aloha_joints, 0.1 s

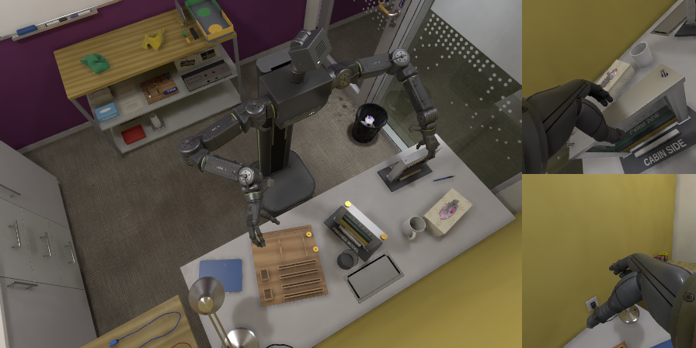R joints 90 85 -72 119 37 -60 118, 562 -402 1296, 80 28 -53, 47 -84 27, 81, tips 13 -10 103, 18 89 104, 3 90 105, -11 90 102, -24 88 86. L joints 29 86 -47 93 81 -35 8, 489 502 973, 2 0 -100, -100 1 -2, 53, tips 12 -6 105, 20 -72 106, 6 -72 105, -8 -35 50, -18 -32 47. Torso joints 802. Base. Camera 787 -531 2291, -39 19 -90, 46 89 -2
[0.509, 1.507, -0.812, 1.620, 1.408, -0.606, 0.142, 0.66, 0.012, -0.006, 0.105, 0.020, -0.072, 0.106, 0.006, -0.072, 0.105, -0.008, -0.035, 0.050, -0.018, -0.032, 0.047, 1.573, 1.483, -1.256, 2.078, 0.653, -1.050, 2.060, 1.00, 0.013, -0.010, 0.103, 0.018, 0.089, 0.104, 0.003, 0.090, 0.105, -0.011, 0.090, 0.102, -0.024, 0.088, 0.086, 0.802, 0.000, 0.000, 0.000]

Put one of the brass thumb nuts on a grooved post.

[0.510, 1.507, -0.811, 1.620, 1.409, -0.608, 0.141, 0.67, 0.013, -0.006, 0.105, 0.020, -0.072, 0.106, 0.006, -0.073, 0.105, -0.008, -0.033, 0.052, -0.018, -0.032, 0.048, 1.573, 1.483, -1.256, 2.078, 0.653, -1.050, 2.060, 1.00, 0.013, -0.010, 0.103, 0.018, 0.089, 0.104, 0.003, 0.090, 0.105, -0.011, 0.090, 0.102, -0.024, 0.088, 0.086, 0.802, 0.000, 0.000, 0.000]
